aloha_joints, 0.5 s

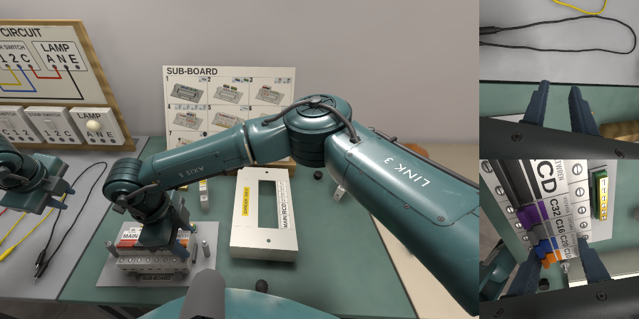R joints 87 -11 -106 80 -88 90 9, 353 79 78, -4 -28 -96, 99 -13 0, 46. L joints 93 71 -105 111 -113 68 -57, 474 362 124, 34 11 -93, 92 -24 31, 27. Torso joints 457. Base. Head -7 43. Camera 109 -12 541, 73 -9 -68, -13 -99 0
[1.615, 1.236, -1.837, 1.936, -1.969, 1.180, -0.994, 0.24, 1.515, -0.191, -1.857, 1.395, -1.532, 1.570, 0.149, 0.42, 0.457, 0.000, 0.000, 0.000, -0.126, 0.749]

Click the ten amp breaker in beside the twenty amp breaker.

[1.619, 1.238, -1.835, 1.938, -1.965, 1.184, -0.996, 0.24, 1.520, -0.182, -1.856, 1.417, -1.535, 1.559, 0.162, 0.53, 0.456, 0.000, 0.000, 0.000, -0.128, 0.749]
